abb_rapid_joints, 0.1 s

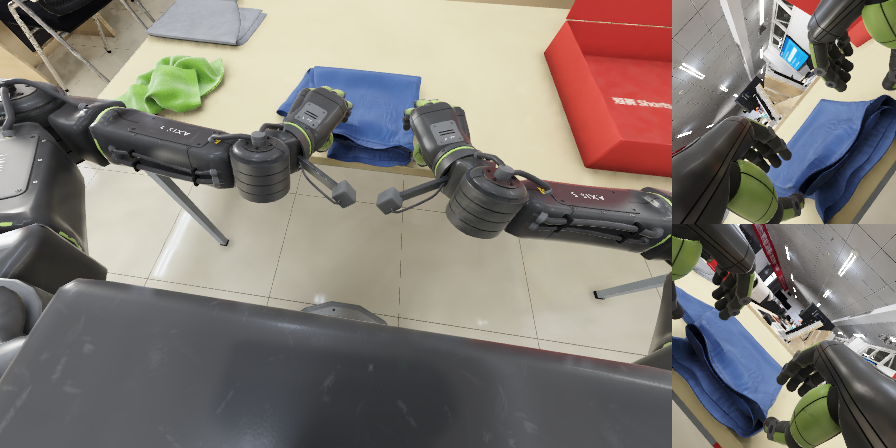R joints 68 44 -83 141 2 -84 73, 450 -78 77, 58 5 -81, 77 31 57, 38, tips 15 20 124, 21 74 125, 4 74 125, -12 74 122, -28 76 109. L joints 79 43 -94 139 5 -82 77, 455 68 76, 58 -3 -81, -75 36 -55, 38, tips 15 -20 124, 22 -74 125, 4 -74 125, -13 -74 122, -28 -76 110. Torso joints 260. Base. Head 9 63. Camera 83 9 429, 45 7 -89, 15 -99 0
T_ROB_R: MoveAbsJ [68.2,44.0,-83.2,140.8,2.4,-83.9,72.5], vmax, fine, tool0;
T_ROB_R: g_MoveTo 38.3;
T_ROB_R: Set_thumb [14.7,20.5,124.3];
T_ROB_R: Set_index [21.0,73.7,125.1];
T_ROB_R: Set_middle [4.1,73.8,125.4];
T_ROB_R: Set_ring [-12.3,73.9,121.5];
T_ROB_R: Set_little [-28.0,76.2,109.5];
T_ROB_L: MoveAbsJ [79.4,42.8,-93.8,139.1,5.2,-81.7,77.3], vmax, fine, tool0;
T_ROB_L: g_MoveTo 38.3;
T_ROB_L: Set_thumb [14.6,-20.4,124.2];
T_ROB_L: Set_index [21.5,-73.8,125.0];
T_ROB_L: Set_middle [3.7,-73.7,125.3];
T_ROB_L: Set_ring [-12.9,-73.9,121.5];
T_ROB_L: Set_little [-27.7,-75.9,109.7];
Set_torso [260.4];
Set_base [0.0,0.0,0.0];
Set_head [8.5,63.1];

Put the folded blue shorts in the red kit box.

T_ROB_R: MoveAbsJ [74.6,43.4,-78.4,137.1,20.1,-83.4,70.3], vmax, fine, tool0;
T_ROB_R: g_MoveTo 44.6;
T_ROB_R: Set_thumb [14.7,16.7,124.3];
T_ROB_R: Set_index [21.0,76.1,125.1];
T_ROB_R: Set_middle [4.1,76.5,125.4];
T_ROB_R: Set_ring [-12.3,77.6,121.5];
T_ROB_R: Set_little [-28.0,78.8,109.5];
T_ROB_L: MoveAbsJ [85.2,45.1,-89.3,135.9,22.5,-77.1,74.1], vmax, fine, tool0;
T_ROB_L: g_MoveTo 44.7;
T_ROB_L: Set_thumb [14.7,-16.8,124.2];
T_ROB_L: Set_index [21.5,-76.3,125.0];
T_ROB_L: Set_middle [3.7,-77.1,125.3];
T_ROB_L: Set_ring [-12.9,-77.6,121.5];
T_ROB_L: Set_little [-27.7,-79.6,108.7];
Set_base [0.2,0.1,0.0];
